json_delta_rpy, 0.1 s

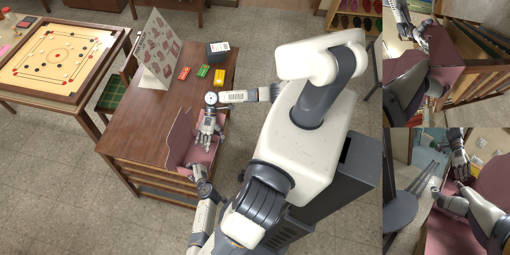R 371 -134 833, -23 16 -96, -12 97 19, 40, tips 78 65 90, 26 143 97, 4 96 129, -13 91 122, -40 125 82. L 372 80 842, 67 10 -74, -22 97 -7, 4, tips 10 -37 123, 21 -55 125, 4 -57 124, -13 -59 121, -27 -62 109. Base. Camera 83 432 1965, 32 -44 -84, -86 -50 -7

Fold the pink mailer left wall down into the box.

{"right": {"grip": 0.38}, "left": {"position": {"x": 0.0, "y": 0.0, "z": -2.0}, "grip": 0.00, "ring": {"ring_x": -0.4, "ring_y": 1.0, "ring_z": -0.2}}}
